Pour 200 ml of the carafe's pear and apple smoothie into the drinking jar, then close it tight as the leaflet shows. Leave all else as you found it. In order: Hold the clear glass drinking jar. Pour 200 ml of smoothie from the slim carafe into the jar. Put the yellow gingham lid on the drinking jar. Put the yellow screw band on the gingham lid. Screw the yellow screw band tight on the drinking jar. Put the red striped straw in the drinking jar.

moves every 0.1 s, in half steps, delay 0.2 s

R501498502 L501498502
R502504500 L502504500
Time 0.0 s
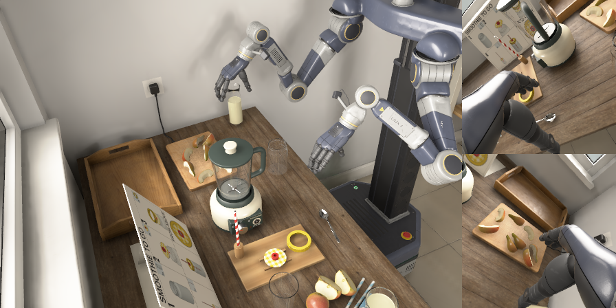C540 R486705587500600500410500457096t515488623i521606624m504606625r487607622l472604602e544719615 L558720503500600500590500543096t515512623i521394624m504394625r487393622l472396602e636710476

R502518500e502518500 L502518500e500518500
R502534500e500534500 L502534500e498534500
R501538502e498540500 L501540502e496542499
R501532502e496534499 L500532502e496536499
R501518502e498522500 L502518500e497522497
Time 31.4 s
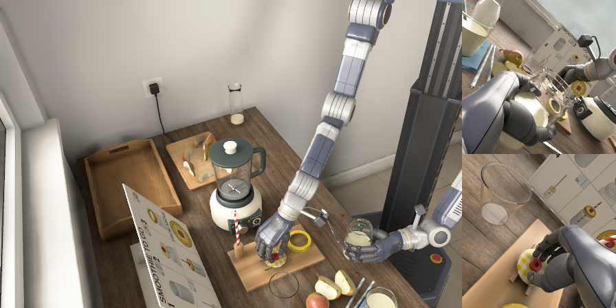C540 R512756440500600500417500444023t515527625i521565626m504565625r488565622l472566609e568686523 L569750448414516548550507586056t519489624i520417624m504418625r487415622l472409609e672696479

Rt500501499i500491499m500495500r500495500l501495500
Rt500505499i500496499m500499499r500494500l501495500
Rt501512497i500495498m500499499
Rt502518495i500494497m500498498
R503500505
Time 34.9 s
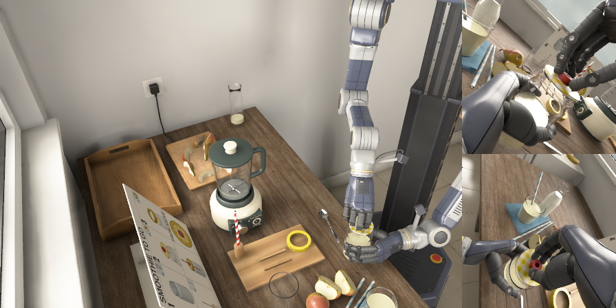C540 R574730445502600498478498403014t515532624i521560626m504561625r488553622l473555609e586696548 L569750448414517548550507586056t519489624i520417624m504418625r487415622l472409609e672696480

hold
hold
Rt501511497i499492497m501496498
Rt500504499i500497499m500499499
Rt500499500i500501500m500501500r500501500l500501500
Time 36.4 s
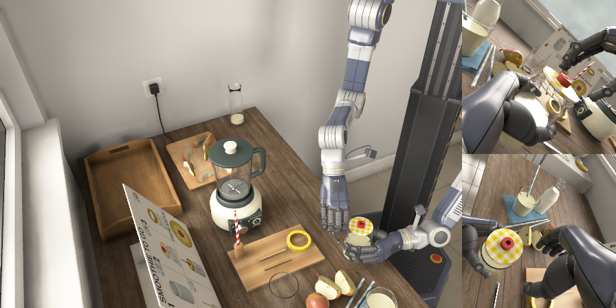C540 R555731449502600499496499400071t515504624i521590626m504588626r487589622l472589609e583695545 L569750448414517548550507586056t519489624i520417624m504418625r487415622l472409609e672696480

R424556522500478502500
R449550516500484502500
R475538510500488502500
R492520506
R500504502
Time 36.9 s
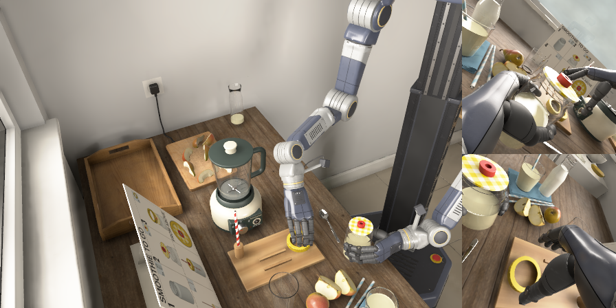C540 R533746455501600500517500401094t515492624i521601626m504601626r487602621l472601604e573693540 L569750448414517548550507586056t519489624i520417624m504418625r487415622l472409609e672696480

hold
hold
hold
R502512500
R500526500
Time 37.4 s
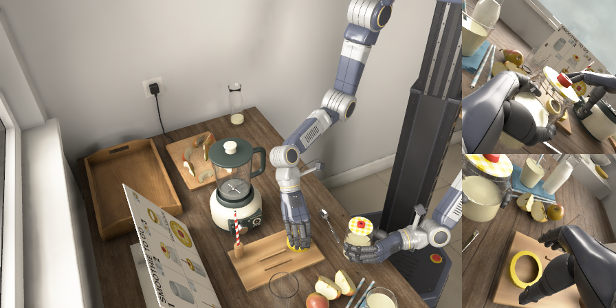C540 R531749456500600500519499402094t515492624i521601626m504601626r487602621l472601604e572692540 L569750448414517548550507586056t519489624i520417624m504418625r487415622l472409609e672696480

R498532500
R498532500501500502500
R500530500
R500526502
R500514502
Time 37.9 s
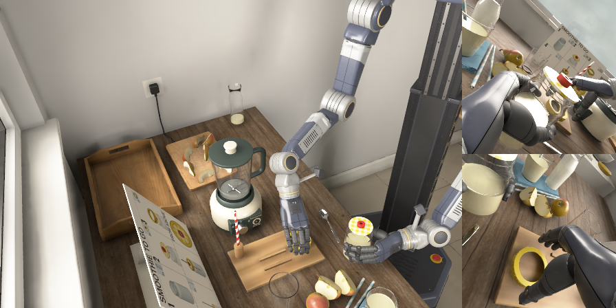C540 R531756455500600500519500402094t515492624i521601626m504601626r487602621l472601604e571692538 L569750448414517548550507586056t519489624i520417624m504418625r487415622l472409609e672696480

hold
hold
Rt500504500i500496500m500496500r500495500l500499501
Ri500495500m500495500l500498501
Rt500504500r500495500l500497502
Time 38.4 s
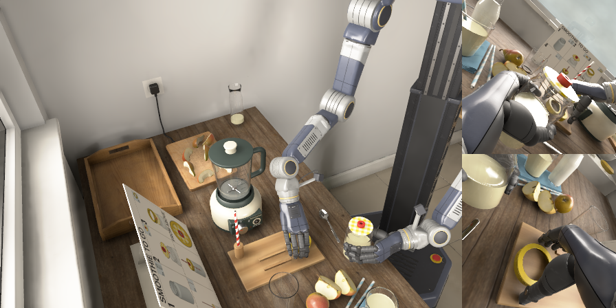C540 R530759455500600500519500402094t515492624i521601626m504601625r487602621l472601604e571692538 L569750448414517548550507586056t519489624i520417624m504418625r487415622l472409609e672696480

Rt500504500i500496500m500495500r500495500l500495502
Rt500504500i500496500m500495500r500495500l500496502
Rt500504500i500496500m500495500r500495500l500499501
Rt500504500i500496500m500495501r500495500l500494502
Rt500504500i500496500m500495501r500495500l500496502
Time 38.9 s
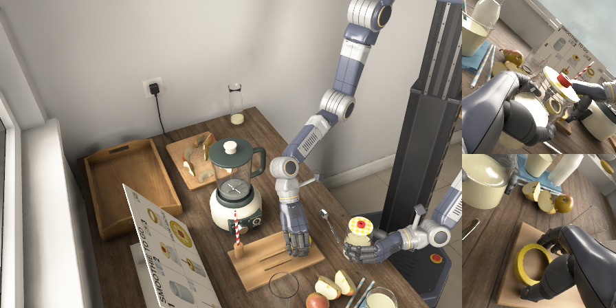C540 R530759455500600500519500402080t515500625i521593626m504596625r487593621l472595607e571692538 L569750448414517548550507586056t519489624i520417624m504418625r487415622l472409609e672696480

Ri500496500m500495500r500495500l500494501
Rt500499500i500501500r500495500l500497500
Rm500495500r500495500l500498500
Rm500495500r500495500l499501499
Rt500499500m500495500r500495500l499503498
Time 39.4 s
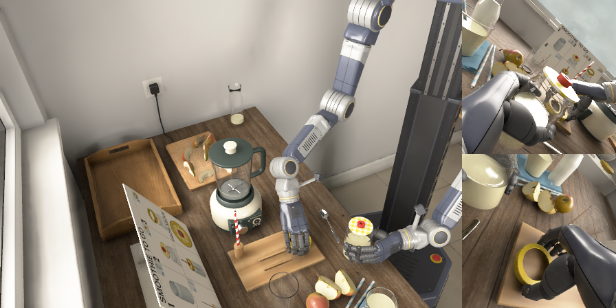C540 R530759455500600500519500402072t515503625i521590626m504590625r488585621l473585610e571692538 L569750448414517548550507586056t519489624i520417624m504418625r487415622l472409609e672696480

Rm500495500r500495500
Rt500506500i500497500m500498500r500504500l499504498
Rt501524499i499489500m500495499l499504498
Rt502539495i499480499m500490499l499504498
Rt502542492i499478498m500487498l499504498
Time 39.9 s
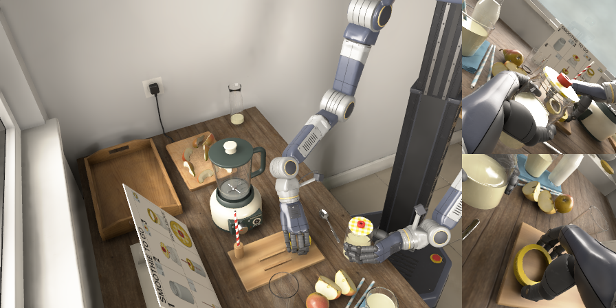C540 R530759455500600500519500402071t515502625i521590626m504586625r488580621l474582611e571692538 L569750448414517548550507586056t519489624i520417624m504418625r487415622l472409609e672696480

R502496500t502543491i499475498m500483498r500498500l499502498
R500480500i500475497r500497500l499500498
R502456500500496500500i500474497m501482497
R511434497500476500500e482494500
R525418492500456500500
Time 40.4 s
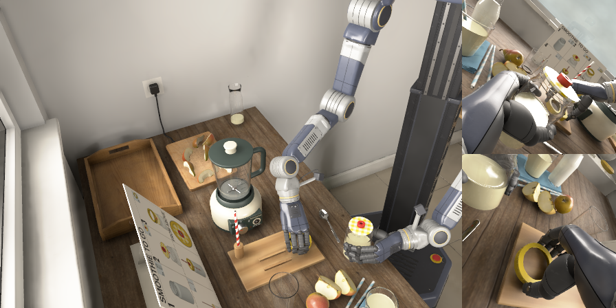C540 R531758455500600500519501402066t515507625i521589626m503587625r488583621l473583610e571692538 L569750448414517548550507586056t519489624i520417624m504418625r487415622l472409609e672696480

R534412488500448500500
R543416484500444498500
R551424484500444498500
R557432485500444500500
R561442486500444500500
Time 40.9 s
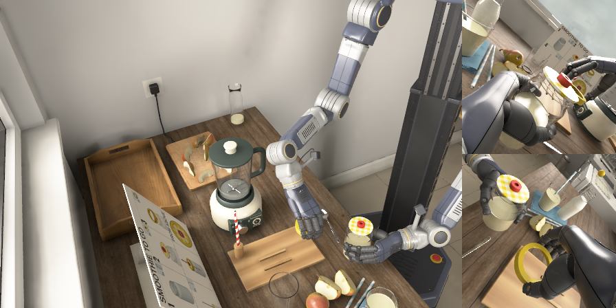C540 R537737453499600500555500416066t515507625i522588625m504587625r488582621l473583609e565689535 L569750448414517548550507586056t519489624i520417624m504418625r487415622l472409609e672696480

R561450486500444498500
R563462487500444498500
R565472487500444498500
R566484490500446498500
R566496492500446500500
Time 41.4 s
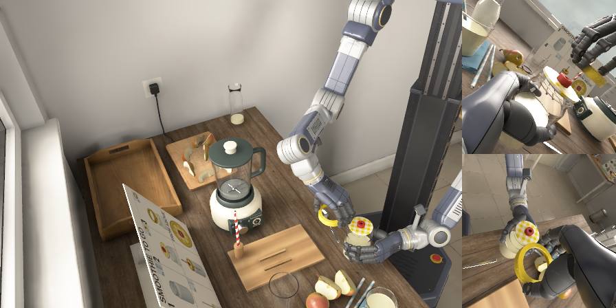C540 R554722448499600500590500456066t515507625i522588625m504587625r488582621l473583609e560683525 L569750448414517548550507586056t519489624i520417624m504418625r487415622l472409609e672696480

R562510493500446500500
R553518495500450498500
R538520497500460498500
R520518501500472500500
R508510502498486500500
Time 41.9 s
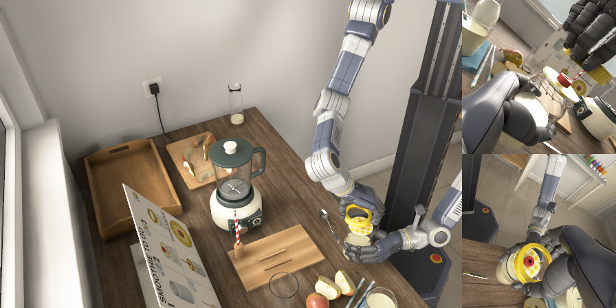C540 R570723445500600500600500507066t515507625i522588625m504587625r488582621l473583609e561676513 L569750448414517548550507586056t519489624i520417624m504418625r487415622l472409609e672696480

hold
hold
hold
R500504502
R500508502
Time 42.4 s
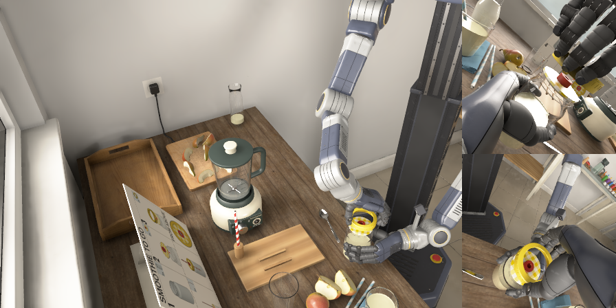C540 R573725445501600500598499520066t515507625i522588625m504587625r488582621l473583609e562674510 L569750448414517548550507586056t519489624i520417624m504418625r487415622l472409609e672696480

R499508504
R499508504
R501510502
R501510502t504542491
R501510502
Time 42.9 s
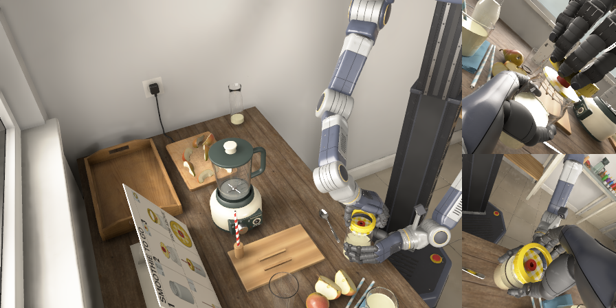C540 R573727445501600500598499520066t515507625i522588625m504587625r488582621l473583609e562674510 L569750448414517548550507586056t519489624i520417624m504418625r487415622l472409609e672696480

R501510502
R501510502
R501508502
R501508502
R501508502
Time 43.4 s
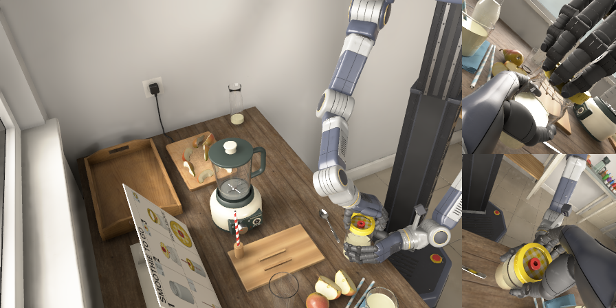C540 R573731445501600500598499520066t516507625i522588625m504587625r488582621l473583609e562674510 L569750448414517548550507586056t519489624i520417624m504418625r487415622l472409609e672696480

R501506502
hold
hold
R501500504502532500500
R501500504502564500500
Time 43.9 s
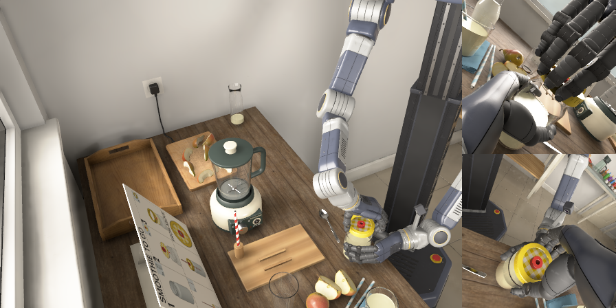C540 R573732445500600500598500520066t516507625i521588625m504587625r488582621l473583609e562674510 L569750448414517548550507586056t519489624i520417624m504418625r487415622l472409609e672696480

R501500504500586500500
R501500504500600500500
R501500502500606500500
R503502503500606500500
R503502503500606500500
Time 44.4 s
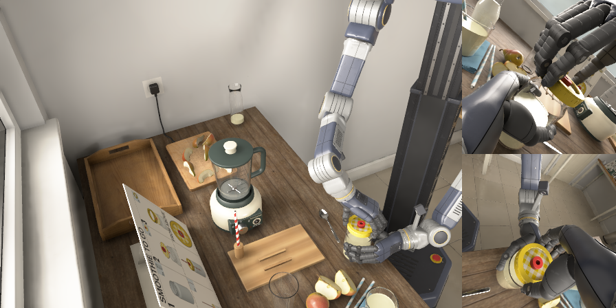C540 R573732445500600500592500460066t514506625i522588625m504587625r488582621l473583609e567686525 L569750448414517548550507586056t519489624i520417624m504418625r488415622l472409609e672696480

R503502503500604500500
R504500501500602500500
R504500501500598502500e549510537
R504502501500594502500e545506519
R504502501500592502500e534502502
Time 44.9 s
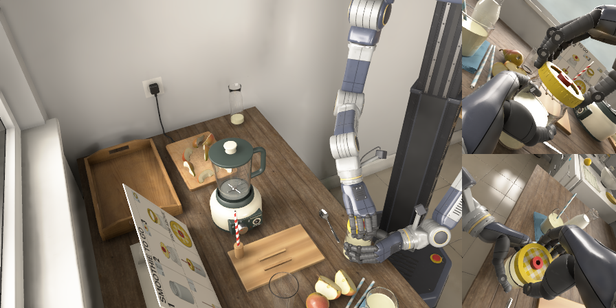C540 R573733445501600501516501401066t514507625i522588625m504587625r488582621l473583609e583695544 L569750448414516548550507586056t519489624i520417624m504418625r488415622l472409609e672696479

R502502500500596502500e529500483
R502502500500602500500
R502502499500606500500
R502502499500606502500t506543490i498475497
R502500499501598502500
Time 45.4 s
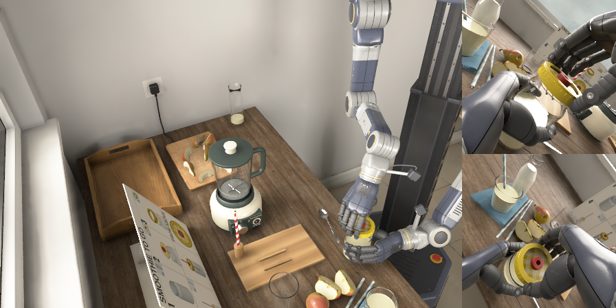C540 R573733446501600500431501427066t514506625i522588625m504587625r488582621l473583609e592696543 L569750448414516548550507586056t519489624i520417624m504418625r488415622l472409609e672696479

R502500499502586500500
R502500500500560500500
R502500500500528500500
hold
hold
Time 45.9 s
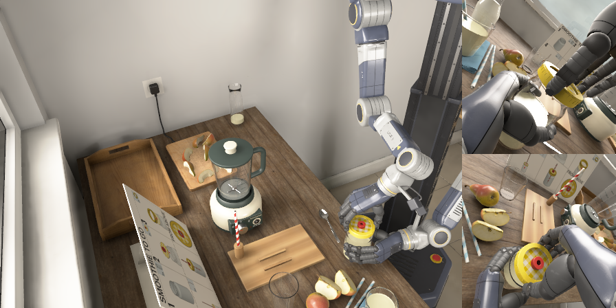C540 R573733445500600500400500501066t515507625i520588625m504587625r488582621l473583609e596690524 L569750447414516549550506586056t519489624i520417624m504418625r488415622l472409609e672696479

Rt503533495i499481499m501487498
Rt501511500i500494500m500496500
Rt500499500i500501500m500501500r500501500l500501500
R500500500500496500500t500498500i500502500m500502500r500503500l500503500
R500500500500468500500t500497500i500503500m500503500r500504500l500504500
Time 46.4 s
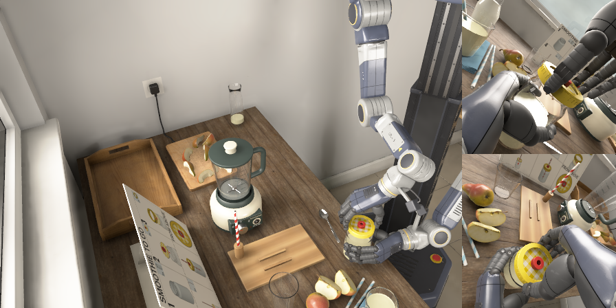C540 R573733445500600500400500504067t515506625i520589625m504587625r488582621l473583609e597689523 L569750448414516549550506586056t519489624i520417624m504418625r488415622l472409609e672696479

R501500502498438500500t501497500i500504500m500504500r500505500
R501498504498416500500t500491499i500508500m501510500r500512500l500510498
R501498504500402500500t500494500i501504500m501506500l500508498
R501498502500398500500t500497500i501500500m500502500
R500498502498400500500t500501500l500503499
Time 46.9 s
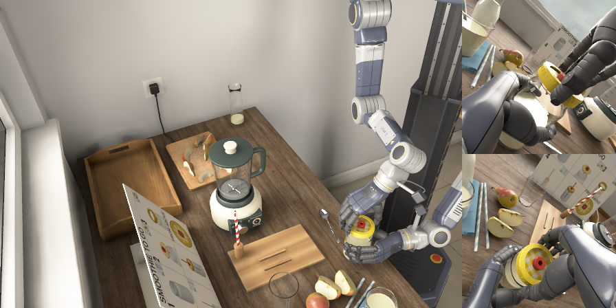C540 R573733445500600500407500463080t516500624i520595625m504594625r487589622l472590608e593694533 L569750448414517548550507586056t519489624i520417624m504418625r488415622l472409609e672696480

R500498502498404500500m500499500
R500498502498408500500e477500517
R500498500498408500500e463498499
R498500501499408498500e453494482
R500500502500404498500
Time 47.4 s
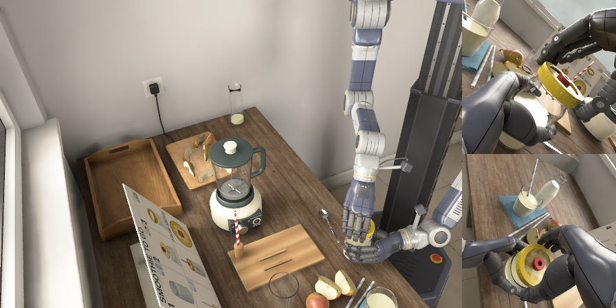C540 R573733445500600501475501403083t515497624i521595625m504596625r487596621l472597606e589696546 L569750448414517548550507586056t519489624i520417624m504418625r488415622l472409609e672696480

R497500503500398500500
R500498502500396498500
R500498502500396498500
R500498502500394498500
R500496502500394498500
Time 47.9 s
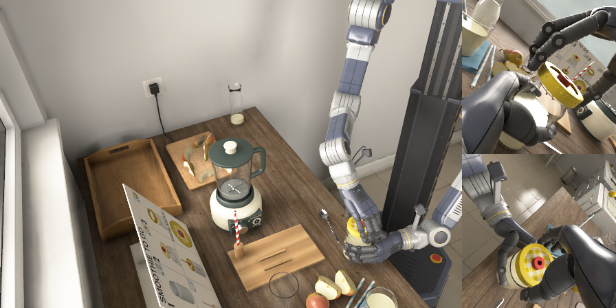C540 R573733445499600500564501423083t515497624i521595625m504596625r487596621l472597606e575692536 L569750448414517548550507586056t519489624i520417624m504418625r488415622l472409609e672696480

R500496502500402498500
R501496502500414500500
R502496500500438500500
R500496502500472500500
hold
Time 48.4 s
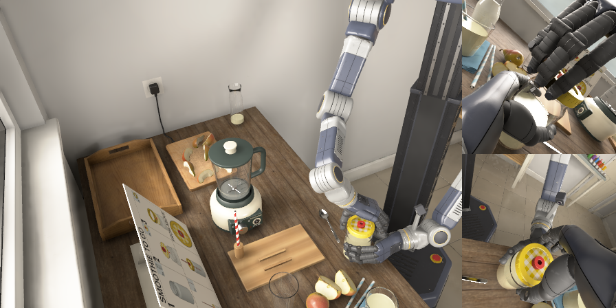C540 R573733445500600500600500507084t515497624i521595625m504596625r487596621l472597606e563677513 L569750448414517548550507586056t519489624i520417624m504418625r488415622l472409609e672696480

R501498504500500500500
hold
Rt500507500i500495500m500495500r500495500l500496502
hold
Rt500506500i500495500m500495500r500495500l500496502
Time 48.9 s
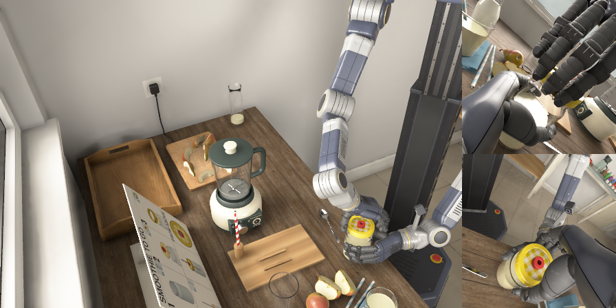C540 R573733445500600500598500520084t515497624i521595625m504596625r487596621l472597606e563674510 L569750448414517548550507586056t519489624i520417624m504418625r488415622l472409609e672696480

Rt500506500i500495500m500495500r500495500l500496501
Rt500501500i500495500m500495500r500495500l500495501
Ri499500500m500495500r500495500l500495501
Rt500515500i500493500m500497500r500496500l500499499
Rt501533497i500484500m500494500l499501499
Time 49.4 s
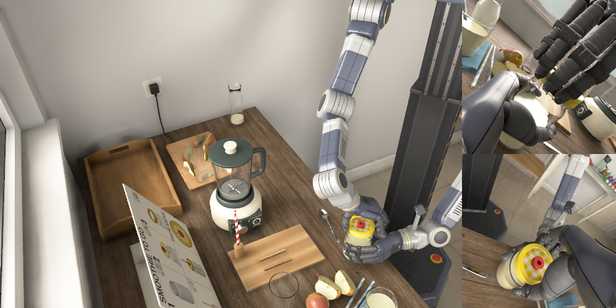C540 R573733445500600500598500520070t515504624i521589625m504589625r488588621l473587610e563674510 L569750448414517548550507586056t519489624i520417624m504418625r488415622l472409609e672696480

Rt503547490i499476498m500489498l499503498
Rt503545490m500488498l499503498
R501500502500514500500i499474498m500486498r500499500l499502498
R504500501500542500500
R503500503500572500500
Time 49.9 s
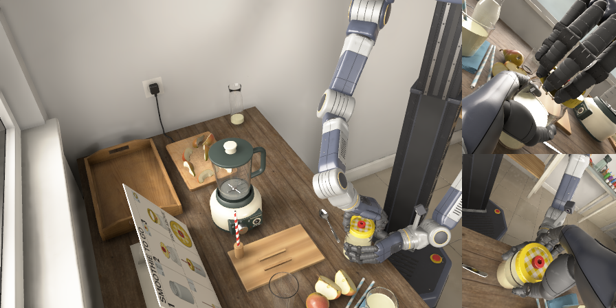C540 R572733445500600500598500520066t515508624i521590625m504589625r488584621l473582611e563674510 L569750448414516548550507586056t519489624i520417624m504418625r488415622l472409609e672696480

R503502503500592500500e520560583
R503502503500602500500
R503502503500606500500
R502502500500606500500
R502502500498606500500
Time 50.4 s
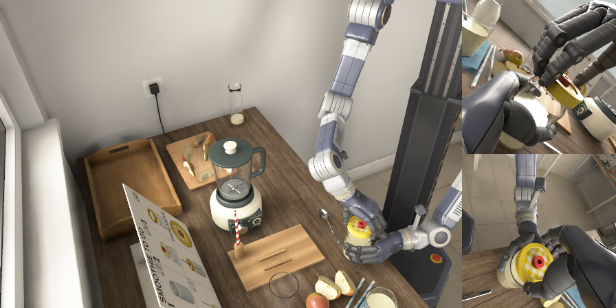C540 R573733445499600500588501453066t514508625i521589625m504589625r488583621l472584609e568687528 L569750448414516548550507586056t519489624i520417624m504418625r488415622l472409609e672696480

R502502500498604500500
R502502500500600500500t505543489i499473497e553514544
R502502499500598502500e549508527
R502502499500596502500e540504512
R500502500500594502500e531500493
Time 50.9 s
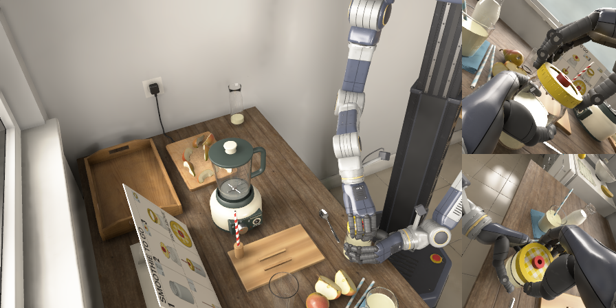C540 R573733446501600501509501400066t514508625i521590625m504589625r488583621l472584609e584696545 L569750448414516549550506586056t519489624i520417624m504418625r488415622l472409609e672696479

R500502500500596502500e525498475
R500502500500598502500
R500502500500602500500
R500502500502604500500
R500502500501596502500
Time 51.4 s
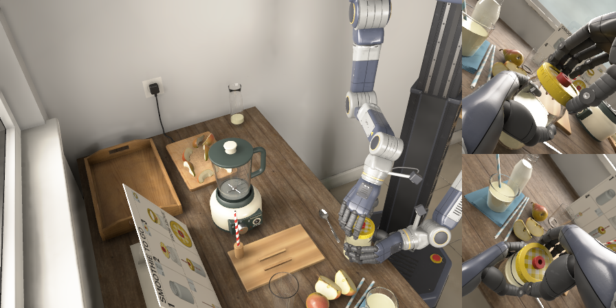C540 R573733445501600500427500432066t514508624i521589625m504589625r488583621l472584609e592696542 L569750448414516549550506586056t519489624i520417624m504418625r488415622l472409609e672696479

R500500502501582502500
R500500502502552500500t506543490m501485498
hold
R499500504500504500500
hold
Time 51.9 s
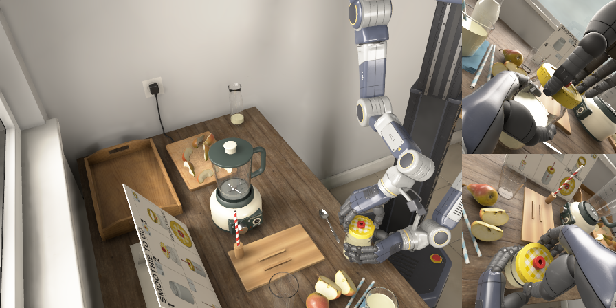C540 R573734445500600500400500503066t514508624i521589625m504589625r488583621l472584609e596690523 L569750448414516549550506586056t519489624i520417624m504418625r488415622l472409609e672696479

Rt505537493i499477498m500488498
Rt502516499i499490500m500495500
Rt499500500i500501500m500501500r500501500
Rt499498500i500502500m500502500r500502500l500502500
R500500502500498500500t500498500i500503500m500503500r500504500
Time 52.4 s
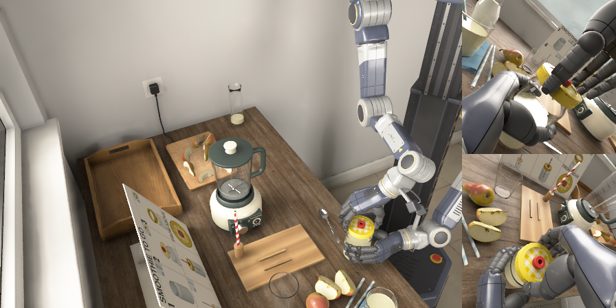C540 R573734445500600500400500504067t516507624i521590625m504589625r488583621l472584609e596689523 L569750448414517549550507586056t519489624i520417624m504418625r488415622l472409609e672696479

R500500502500474500500t500497500i500504500m500504500r500505500l501502500
R500500502500444500500t500488499i500509500m500510500r500511500l500511497
R501498504498420500500t500491500i500506500m500506500 Lt498454487l502503501
R501498504498404500500t500496500i500501500m500501500
R501498502500398500500t500502500i500496500m500497500
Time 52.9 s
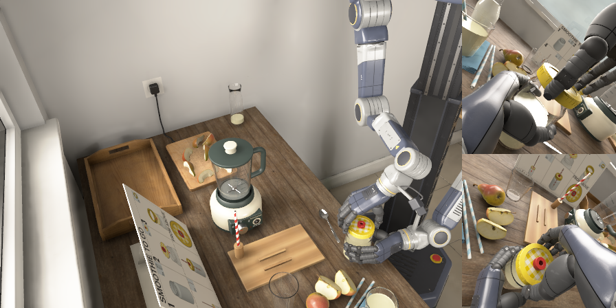C540 R573734445500600501401500483081t515500624i521597625m504596626r487590622l473590608e595692528 L569750448414516548550507586056t519489624i520417624m504418625r488415622l472409609e672696480

R500498502500400500500t500503500
R500498502498404500500
R500498500498406500500e480502522
R500498500498408500500e467498502
R500498502499408498500e456496487
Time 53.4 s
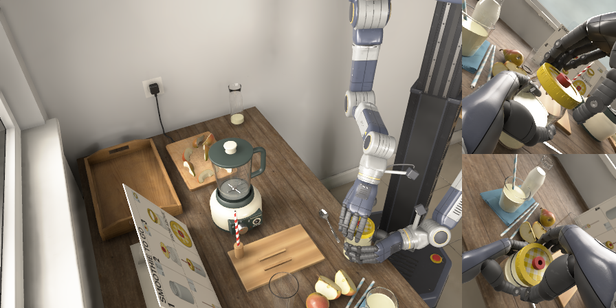C540 R573734445500600501455501411083t515497624i521596625m504596625r488596621l472597606e591696546 L569750448414516548550506586056t518489624i520417624m504418625r488415622l472409608e672696480

R501500502499404498500
R500500502500400498500e442484452
R500498500500396498500
R498498501500396498500 Lt500455487l500502501
R500498502500394498500
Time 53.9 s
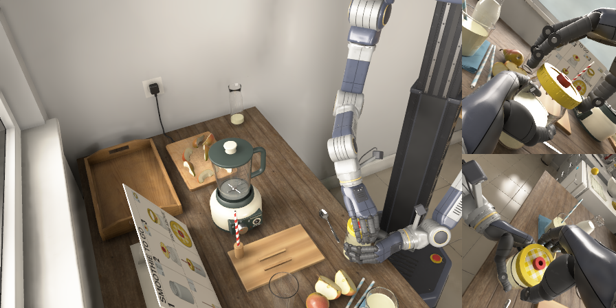C540 R573734445499600500544501410083t515498624i521596625m504596625r488596621l472597606e579694541 L569750448414516548550506586056t518489624i520417624m504418625r488415622l472409608e672696480

R500498502500394498500
R500496502500400498500
R501496502500412500500
R501496502500432500500
R500496502500464500500
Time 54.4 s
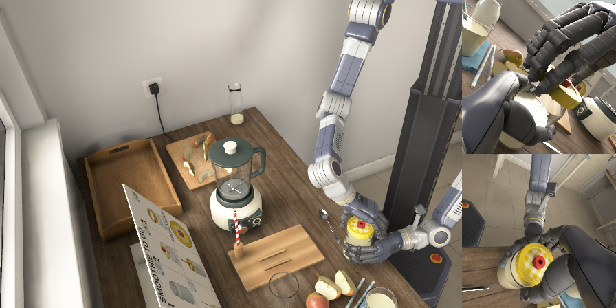C540 R573734445500600500599500488083t515498624i521596625m504596625r488596621l472597606e563681518 L569750448414517548550506586056t519489624i520417624m504418625r488415622l472408608e672696480

hold
hold
Rt500503500i500498500m500499500r500498500l500502499
Rt500506500i500495500m500495500r500495500l500499501
Rt500506500i500495500r500495500l500499500
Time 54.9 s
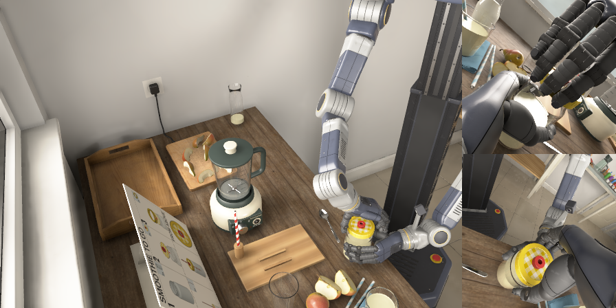C540 R573734445500600500598500520083t515498624i521596625m504596625r488596621l472597606e562674510 L569750448414517548550506586056t519489624i520417624m504418625r488415622l472408608e672696480

Rt500506500i500495500m500495500r500495500l500498501
Rt500506500i500494500m500495500r500495500l500495502
Rt500501500i500499500m500495500r500495500l500495502
Rt500503500i500498500m500500499r500495500l500494502
Rt501521499i499489500m500496499l500494501
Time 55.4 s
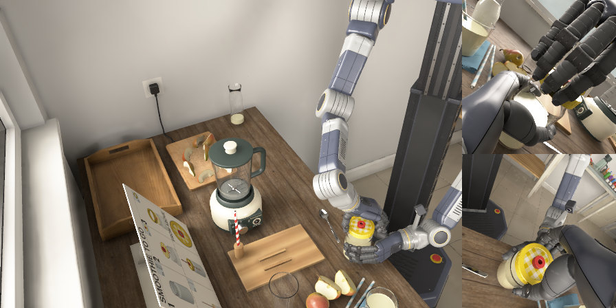C540 R573734445500600500598500519071t515504624i521590625m504590626r488589621l473594607e562674510 L569750448414517548550506586056t519489624i520417624m504418625r488415622l472408608e672696480

Rt502537495i499480499m501491499
Rt503545490i499475498m501488499
Rm500487499
R503498503500522500500t503544489i499473497m500485498r500498500l500499500
R503500503500554500500
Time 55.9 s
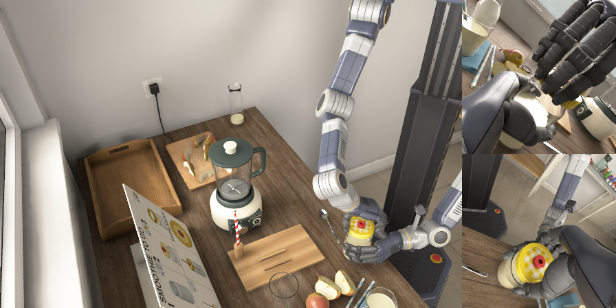C540 R572734445500600500598500519067t515508624i521590625m504590625r488584621l473586609e562674510 L569750448414517548550506586056t519489624i520417624m504418625r488415622l472408608e672696480

R503500503500580500500
R503500503500598498500
R504500501500606500500
R504500501500608500500
R504500501498608500500r500494500
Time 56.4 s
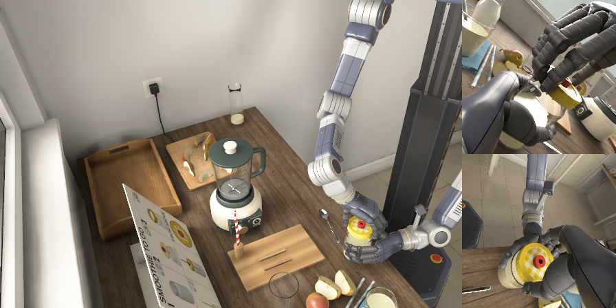C540 R572734445500600501593500465066t515508624i521589625m503590625r488583621l473585609e566685524 L569750448414516548550506586056t519489624i520417624m504418625r488415622l472408608e672696480

R502500500498608500500 Lt501455487r500506500l501503501
R502500499500604502500
R502498499500598502500r501500500e551510535
R502498500498594501500r500501500e547506520
R500500500500594502500r500499500e536502505
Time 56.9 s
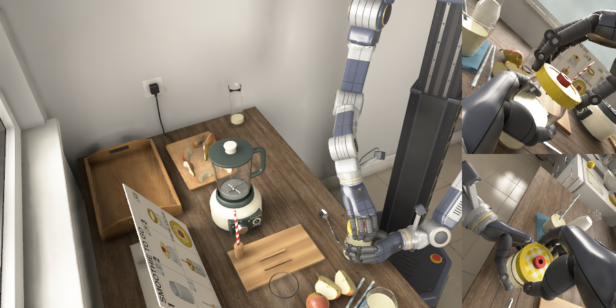C540 R573734446500600501520501402066t515508624i521589625m503589625r487581622l473585609e582695544 L569750448414516548550506586056t519489624i520417624m504418625r487415622l472409608e672696479

R500500500500592502500r500496499e528500486
R500498500500586502500
R500498500500576502500t504544489r501498500
R498498500500558502500r501500500
R498498501500544502500
